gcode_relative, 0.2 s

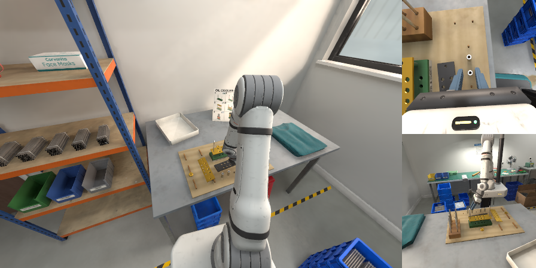R 449 -218 889, 7 -47 -88, -99 -14 0, 28. Base. Camera 6 132 1559, 75 -17 -64, -22 -98 0

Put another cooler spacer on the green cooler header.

G91 G1 X-2.2 Y-1.1 Z-17.9 A-1.0 B-0.1 C0.0 S27.9
